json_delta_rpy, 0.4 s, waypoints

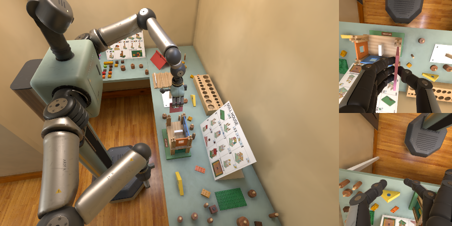R 299 -372 190, -1 0 -100, -26 97 1, 37, tips 0 -29 145, 23 103 129, 0 26 147, -23 101 131. L 526 -14 322, 1 -7 -100, 0 100 -7, 0, tips 0 11 144, 23 -7 146, 0 -7 147, -23 -7 146. Base. Camera 363 -645 1035, 12 62 -78, 99 -17 2

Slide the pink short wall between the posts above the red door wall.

{"right": {"position": {"x": 0.2, "y": -0.2, "z": -0.2}, "rotation": {"roll": -0.1, "pitch": 0.0, "yaw": 0.0}, "thumb": {"thumb_x": 0.0, "thumb_y": 0.3, "thumb_z": 0.0}, "index": {"index_x": 0.0, "index_y": 0.1, "index_z": 0.2}, "middle": {"middle_x": 0.0, "middle_y": 0.1, "middle_z": 0.0}, "ring": {"ring_x": 0.0, "ring_y": 2.5, "ring_z": -2.7}}, "left": {"position": {"x": 4.9, "y": -2.2, "z": -29.9}, "rotation": {"roll": 1.0, "pitch": 0.5, "yaw": -0.5}, "thumb": {"thumb_x": 0.0, "thumb_y": -23.1, "thumb_z": -13.0}, "index": {"index_x": 0.0, "index_y": 13.1, "index_z": -6.0}, "middle": {"middle_x": 0.0, "middle_y": 14.9, "middle_z": -7.0}, "ring": {"ring_x": 0.0, "ring_y": 14.7, "ring_z": -6.8}}, "base": {"forward": -0.1, "left": 0.0, "turn_left": 0.0}}
